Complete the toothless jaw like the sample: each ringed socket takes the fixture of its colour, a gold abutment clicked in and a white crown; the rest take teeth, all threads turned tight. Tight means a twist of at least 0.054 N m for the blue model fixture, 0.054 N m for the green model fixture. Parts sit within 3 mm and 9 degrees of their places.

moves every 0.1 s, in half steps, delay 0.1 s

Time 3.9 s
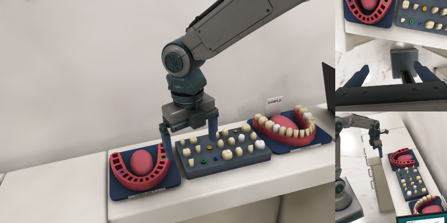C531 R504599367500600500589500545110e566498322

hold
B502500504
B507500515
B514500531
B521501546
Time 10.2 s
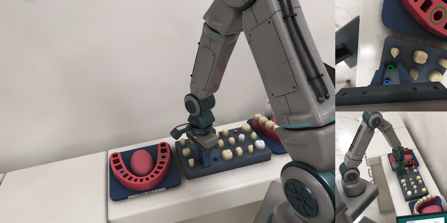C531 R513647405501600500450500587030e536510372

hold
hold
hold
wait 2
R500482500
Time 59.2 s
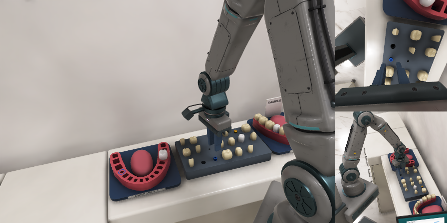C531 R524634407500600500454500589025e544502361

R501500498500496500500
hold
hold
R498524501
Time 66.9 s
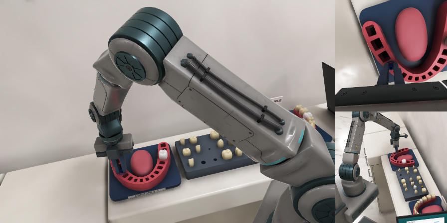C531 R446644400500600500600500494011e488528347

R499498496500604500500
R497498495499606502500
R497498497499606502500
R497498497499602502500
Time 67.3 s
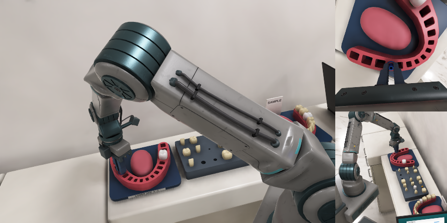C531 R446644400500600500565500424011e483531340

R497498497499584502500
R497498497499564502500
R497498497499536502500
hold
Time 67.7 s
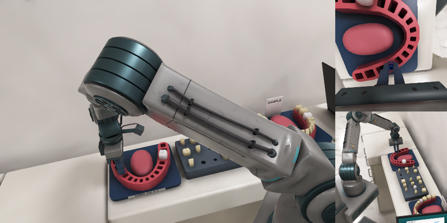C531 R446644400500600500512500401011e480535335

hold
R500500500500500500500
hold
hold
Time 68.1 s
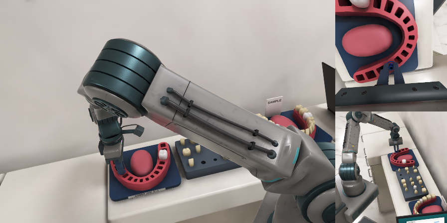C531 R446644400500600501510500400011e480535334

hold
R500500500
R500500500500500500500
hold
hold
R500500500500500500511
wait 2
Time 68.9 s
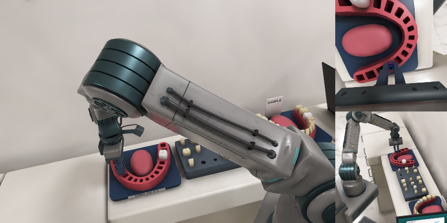C531 R446644400500600500510500400022e480535334

hold
hold
R500498500499482502500
R499496498499454502500
R499496498500428500500
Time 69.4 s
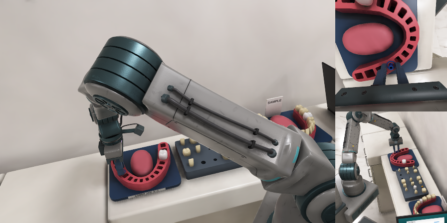C531 R446644400500600500520500402022e480535335

R501498498501406498500
R500498500501394498500
R500500500500392500500
R499500502500392500500
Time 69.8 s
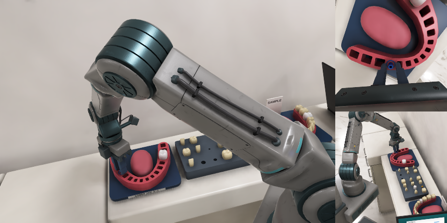C531 R445643399500600500580500440022e484531340

R502500501500392500500
R500498500500392500500
R500500500500392500500
R499500502500392500500e518492527
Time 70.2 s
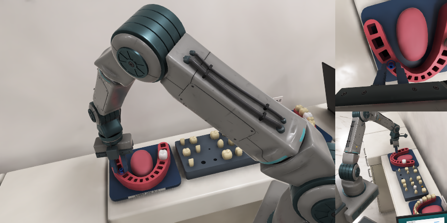C531 R445643399500600500598500517022e489527348

R502500501501392498500
R500500500502390499500
R500500500500390500500
R502500501500392500500
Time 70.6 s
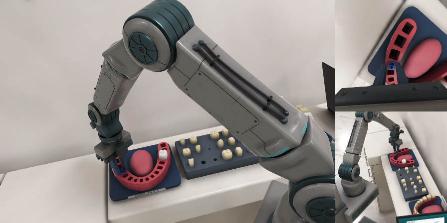C531 R445644400500600500553500585022e493525354

R502500501500392500500
R500500500501392498500
R500500500501392498500
R500500500500392500500
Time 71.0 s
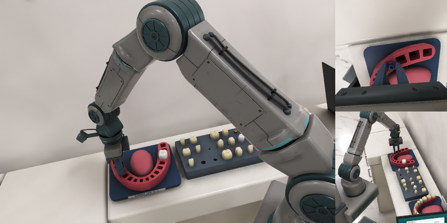C531 R445643400500600500474500597022e498525362

R502500501500392500500
R502500501500392500500
R500500500500392500500
R500500500500392500500
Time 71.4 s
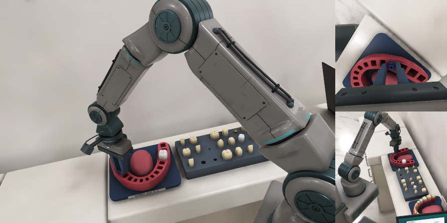C531 R446643400500600500411500546022e503525369

R500500500500392500500
R500500500500404500500e515506523
R500500500500424500500
R500500500500452500500
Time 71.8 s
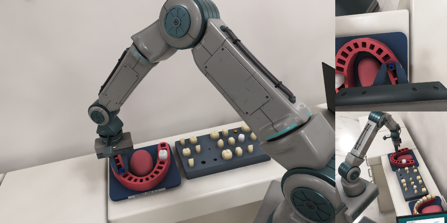C531 R446643400500600500404500473022e507526376

hold
R500500500500496500500
R501500498500500500478
hold
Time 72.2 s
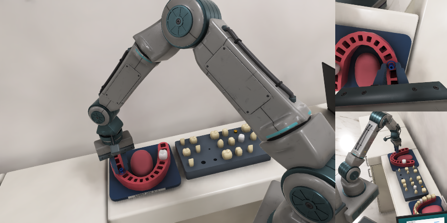C531 R445643400500600500409500458022e508527377

hold
R500500500
hold
R500500500500518500500
R500500500500544500500
R500500500500570500500
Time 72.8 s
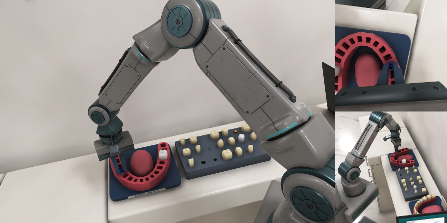C531 R445643400500600500407500464012e508527377

R500500500500594500500
R500500500500606500500
R500500500500608500500
R500500500500608500500
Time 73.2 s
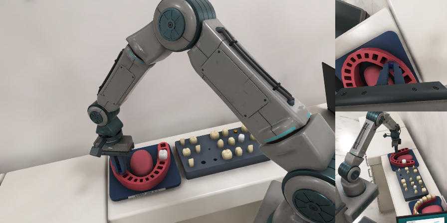C531 R445644400500600500404500529012e504525371

R502500501500608500500
R502500501499608502500
R502500501500608500500
R502500499500608500500
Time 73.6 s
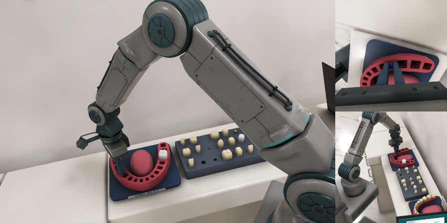C531 R445644400500600499456500590012e500525365

R502500499500610500500
R501500498500610500500e473504460
R501500498498608499500
R501500498498608499500
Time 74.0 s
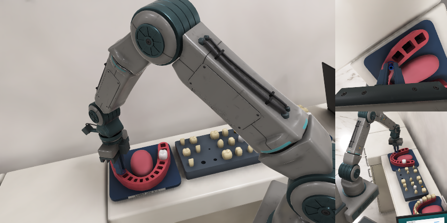C531 R445644400499600500537500593012e495525357

R501498498500608500500
R501498498500608500500
R501498498498608501500
R501498498498608501500
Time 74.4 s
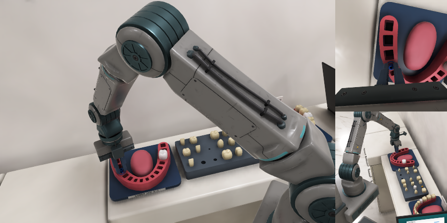C531 R446644400500600500593500536012e490527350

R501498498500608500500
R499498496500608500500
R499498498499610502500e475518462
R499498498499610502500
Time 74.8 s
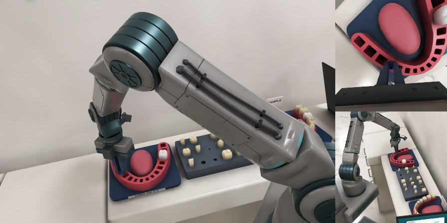C531 R446644400500600500590500456012e486529343

R497498495500608500500
R497498495499594502500
R497498497499574502500
R497498497498546501500
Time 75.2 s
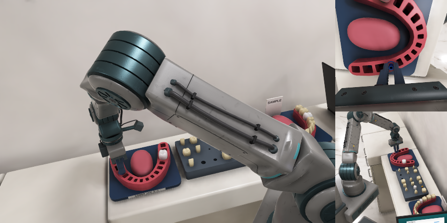C531 R446644400500600500531500405012e481534336

R497498497500520500500
hold
hold
R500500500500500500500
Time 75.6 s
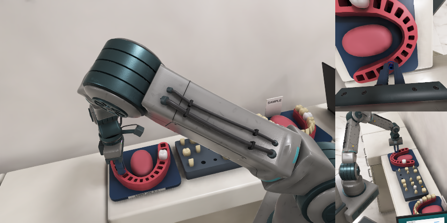C531 R446644400501600501510500400012e480535334

hold
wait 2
R500500500500500500500
hold
hold
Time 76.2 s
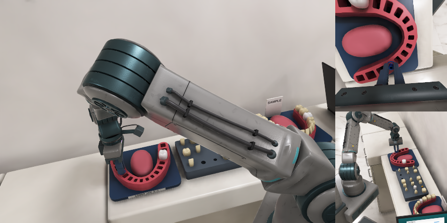C531 R446644400501600500509500400012e480535334

hold
R500500500500500500510
hold
hold
hold
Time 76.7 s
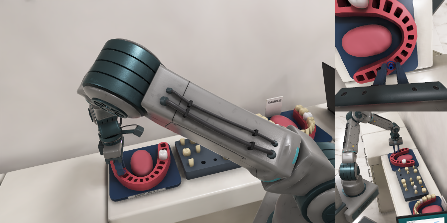C531 R446644400501600500509500400022e480535334

R500500500500498500500
R500500500499476502500
R499498498499450502500
R499498498500426500500
R500498500500404500500
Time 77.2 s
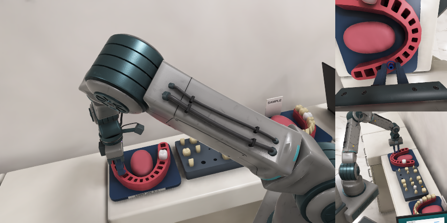C531 R446644400500600500527500404022e481534336

R499500502500394500500
R502500501501392498500
R500500500501390498500
R500500500500392500500
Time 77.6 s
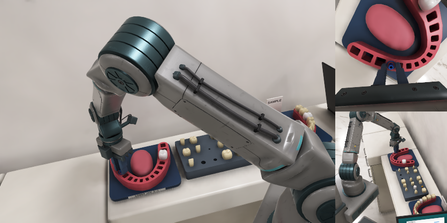C531 R446644400500600500586500450022e485530343

R499498502500392500500
R500498500500392500500e518490527
R500500500500392500500
R502502499500390500500
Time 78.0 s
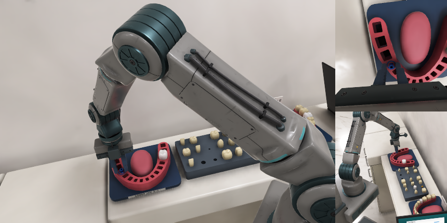C531 R445644400500600500596500529022e490527349

R502500501500390500500
R500498500500392500500
R500500500502392499500
R500500500502392499500
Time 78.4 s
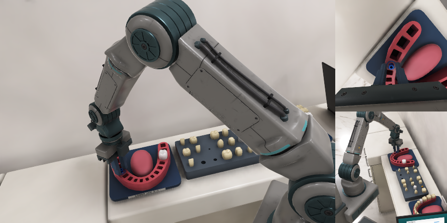C531 R445644400500600500543501591022e495525357

R500500500500392500500
R502500501500392500500
R502500501500392500500
R500500500501392498500
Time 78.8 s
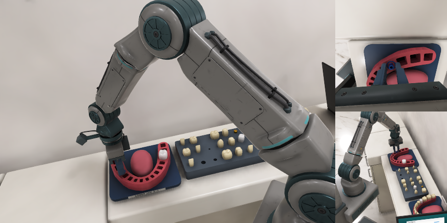C531 R446644400500600500462500593022e500524364

R500502500501392498500
R500502500500392500500
R500500500500392500500e519506528
R502498501500392500500
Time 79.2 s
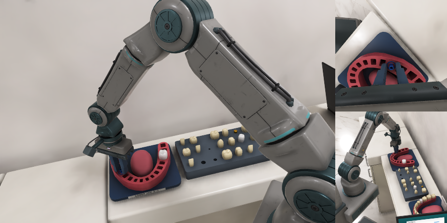C531 R445644399500600500406500535022e504525371

R500500500500406500500
R499500502500426500500
R500500500500456500500
R501500498500484500500
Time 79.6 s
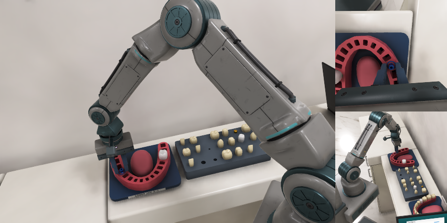C531 R445644400500600500406500466022e508527377

hold
R500500500
R500500500500500500479
hold
hold
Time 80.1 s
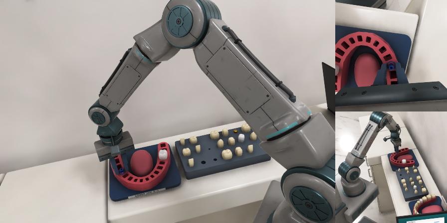C531 R446644400500600500409500459022e508527378

hold
R500500500500508500500
R500500500500534500500
R500500500500560500500
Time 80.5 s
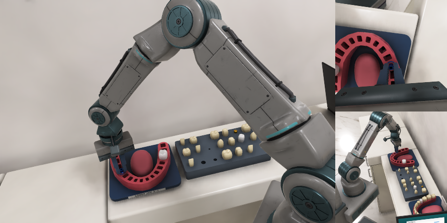C531 R445644399500600500408500461012e508527377

R500500500500586500500
R500500500500602500500
R500500500500608500500
R500500500500608500500
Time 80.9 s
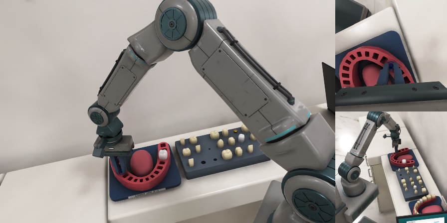C531 R445644399500600500402500520011e505526372

R500500500499608502500
R500500500499608502500
R500500500500608500500e475498462
R502500501500608500500
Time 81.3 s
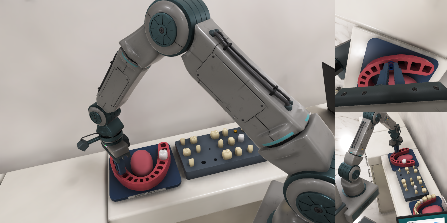C531 R445644400499600500449500586011e501525366

R502500499500610500500
R501498498498610499500
R501498498498608499500
R501498498500608500500
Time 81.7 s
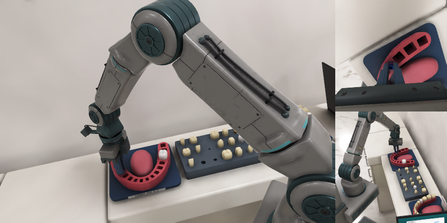C531 R445644400500600500529500596011e496525358

R501498498500608500500
R501498498500608500500
R501498498499608502500e475510462
R501498498498608501500
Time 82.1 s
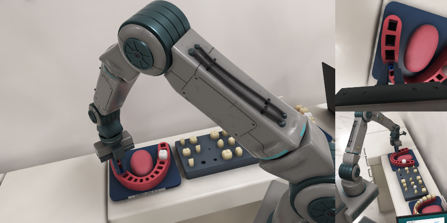C531 R446644400500600500590500544011e491526351

R501498498498608499500
R499498498500608500500
R499498498500608500500
R499498498499608502500
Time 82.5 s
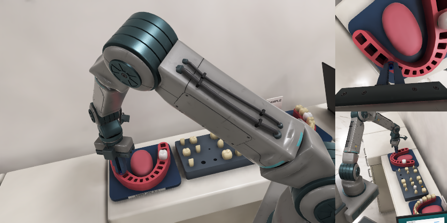C531 R446644400500600500593500463011e486530343

R499498498499610502500
R499498498499602502500
R499498498500584500500
R499498498500560500500
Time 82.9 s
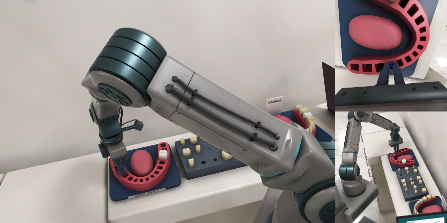C531 R446644400500600500538500407011e481533337

R499498498499530502500
hold
hold
R499498498498498499510
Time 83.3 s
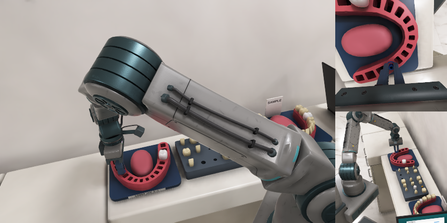C531 R446644400500600500510500400011e480535335

hold
hold
hold
R500500500500492500500
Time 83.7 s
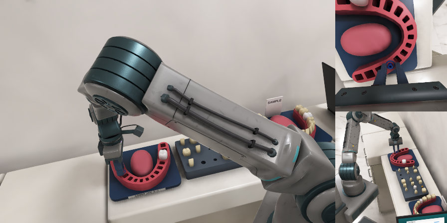C531 R445644399500600500511500401021e480535335

R500500500500468500500
R500500500502440501500
R501500502502416501500e514486518
R502500501500402500500
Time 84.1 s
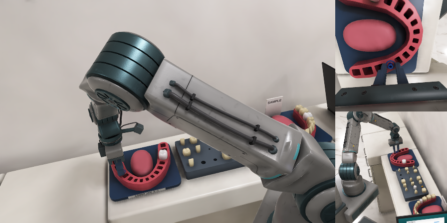C531 R445644399500600500534500406021e481533337

R500500500501398498500
R499498502500398500500
R500498500500398500500
R502500501500396500500
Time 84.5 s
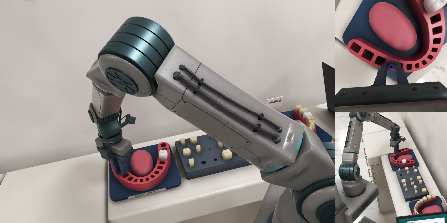C531 R445644399500600500589500455021e485530343

R502500501501396498500
R500500500501398498500
R500500500500398500500
R502500501500398500500
